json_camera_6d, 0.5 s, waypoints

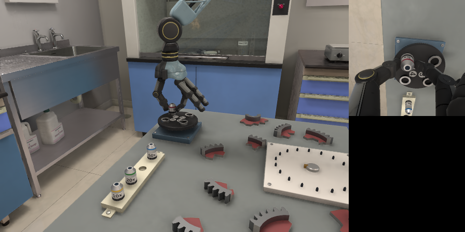R -10 -39 949, 3 92 39, 95 10 -31, 24, tips 0 -23 176, 30 125 157, 0 24 177, -30 125 157. Camera 428, -3 -92 -39
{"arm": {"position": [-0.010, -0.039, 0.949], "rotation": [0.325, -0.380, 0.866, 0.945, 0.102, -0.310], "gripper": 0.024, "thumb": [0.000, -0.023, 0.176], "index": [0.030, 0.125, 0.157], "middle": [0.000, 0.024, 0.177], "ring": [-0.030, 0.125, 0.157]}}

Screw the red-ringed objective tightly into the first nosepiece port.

{"arm": {"position": [-0.008, -0.040, 0.950], "rotation": [0.845, -0.234, 0.481, 0.534, 0.312, -0.786], "gripper": 0.009, "thumb": [0.000, -0.017, 0.175], "index": [0.030, 0.124, 0.157], "middle": [0.000, 0.017, 0.175], "ring": [-0.030, 0.124, 0.157]}}
